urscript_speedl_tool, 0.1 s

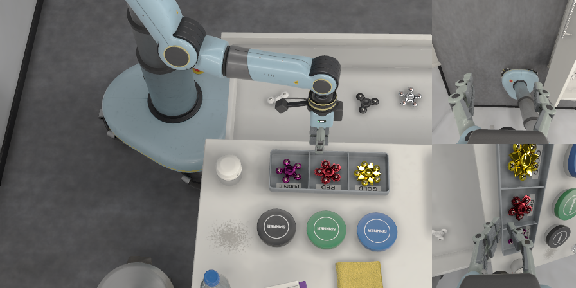R 114 1509 756, -2 97 -26, -6 -26 -96, 14. L 184 1387 1461, 0 100 0, -8 0 -100, 104. Camera 1705, -8 89 45, 100 9 0

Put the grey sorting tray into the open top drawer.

speedl(in_tool([0.004, -0.015, 0.056, 0.00, 0.00, 0.00]), a=5) # right
rq_move(221) # right
speedl(in_tool([-0.004, 0.002, -0.004, 0.00, 0.00, 0.00]), a=5) # left
rq_move(0) # left
